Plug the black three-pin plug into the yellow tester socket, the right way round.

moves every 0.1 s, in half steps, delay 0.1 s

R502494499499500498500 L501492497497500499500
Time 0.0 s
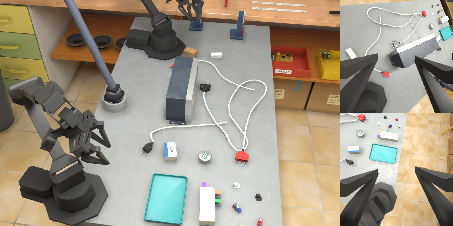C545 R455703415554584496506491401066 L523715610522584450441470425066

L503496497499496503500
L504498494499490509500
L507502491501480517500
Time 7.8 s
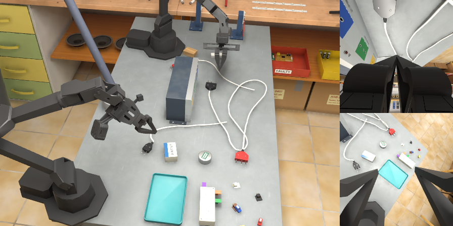C545 R480708443557581508550473418066 L547750567489581443599501483000

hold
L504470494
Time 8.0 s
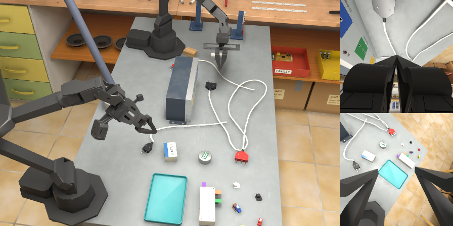C545 R480708443558581508550473418066 L548750567490581443599501484000

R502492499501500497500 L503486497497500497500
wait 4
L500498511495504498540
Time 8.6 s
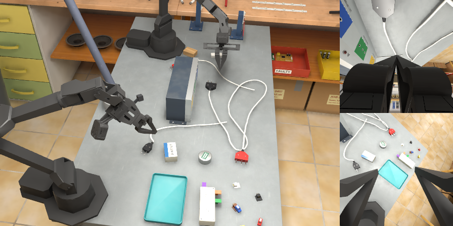C545 R480708443557581508550473418066 L548750567490581443599500484000

L498512527492510501540
L494532548488516503540
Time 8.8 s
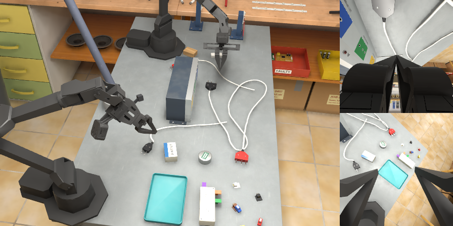C545 R480708443557581508550473418066 L547750567490581442599500483003

L493546560484518504540
L487564551484518503540
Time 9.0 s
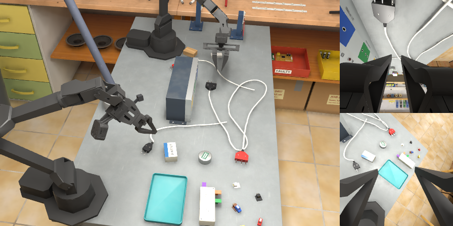C545 R480708443557581508550473418066 L547753570487580441598500478021

L482574536486516504533
L480566519490512502500
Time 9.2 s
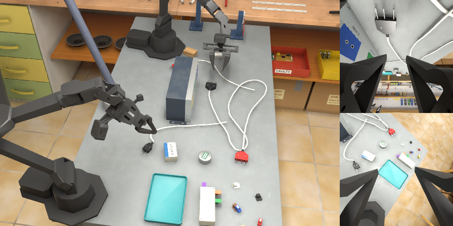C545 R480708443557581508550473418066 L546758575483577439596499471039

L485550511493506503500
L492528506494502502500
